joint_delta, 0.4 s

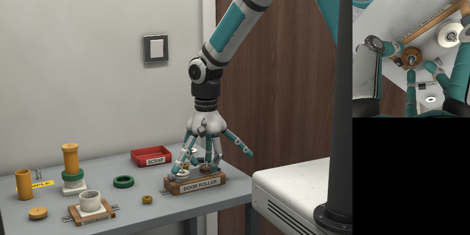R joints -20 20 119 0 41 15, 487 159 60, 0 0 -100, 100 8 0, 50, tips 0 -33 146, 113 -36 130, 19 27 146, -20 27 146, -113 -37 129. Torso joints 666. Base. Camera -524 627 499, 90 -34 -27, -36 -93 -3

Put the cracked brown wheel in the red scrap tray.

R500511501499488501501t500501500i500500500m500500500r500500500l500500500 B500500500
